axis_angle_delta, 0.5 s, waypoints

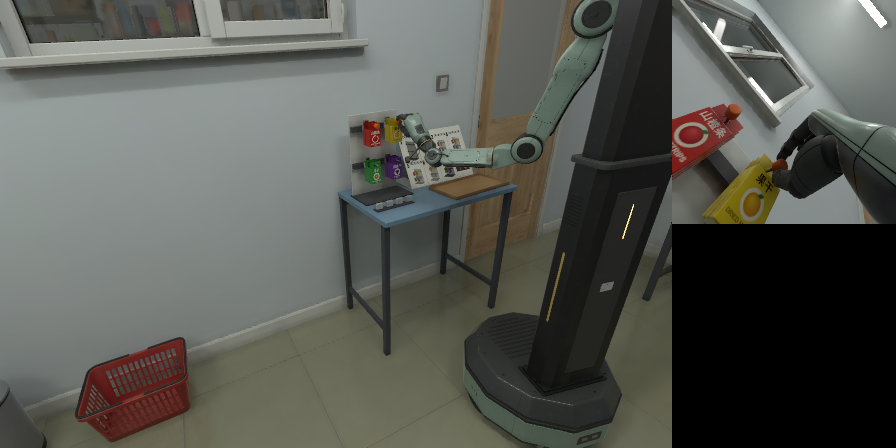R 624 382 368, 99 10 3, -5 20 98, 4, tips 19 40 149, 25 73 150, 8 54 75, -13 52 67. Base. Camera -875 985 622, 89 -16 -43, -21 -98 -8

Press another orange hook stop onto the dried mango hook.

position: 0.4 0.0 -0.1; rotation: -0.13 0.49 0.86 4.4; gripper: 0.0; thumb: 0.6 2.6 -0.9; index: 0.1 -2.5 -1.0; middle: 0.0 0.0 0.0; ring: 0.0 0.0 0.0
